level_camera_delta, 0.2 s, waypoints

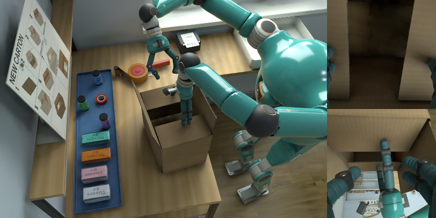R -6 821 768, 27 74 -61, 92 -1 40, 58, tips 0 -38 145, 12 37 147, -12 38 147. L 46 898 655, -12 99 -4, -32 0 95, 126, tips 0 76 145, 12 -74 147, -12 -74 146. Base. Camera 1144, -2 81 58, 100 2 0

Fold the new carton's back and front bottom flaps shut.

R489496496503489514491t500504500i500497500m500497500 L500504500500500500492t500498501i500500500m500508503 B500500500
